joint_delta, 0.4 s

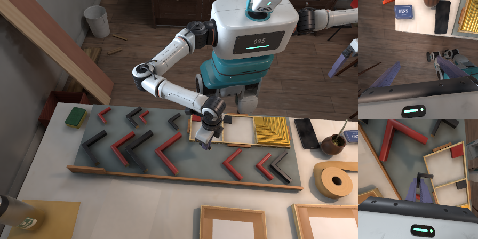R joints 89 53 -79 100 -89 100 0, 469 -274 93, 1 0 -100, -73 68 -1, 11. L joints 140 83 -105 124 116 -115 46, 291 365 212, 0 0 -100, 0 -100 0, 128. Torso joints 371. Base. Camera 871 -448 975, -52 8 -85, 16 99 -1

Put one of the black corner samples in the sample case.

R508463503610531503199497 L501498501498502498500500 T498
